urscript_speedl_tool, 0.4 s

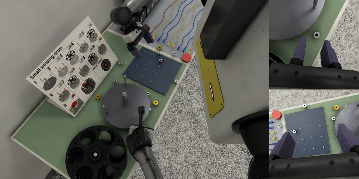R 39 634 544, 58 74 -34, -51 0 -86, 94. L 29 794 212, 10 87 48, 97 1 -22, 34. Base. Camera 880, -1 89 46, 100 1 0

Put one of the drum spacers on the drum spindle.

speedl(in_tool([0.000, 0.000, 0.000, 0.00, 0.00, 0.00]), a=5) # right
rq_move(0) # right
speedl(in_tool([-0.003, 0.025, 0.050, 0.20, 0.04, -0.42]), a=5) # left
rq_move(162) # left
set_base([0.000, 0.000, 0.000])
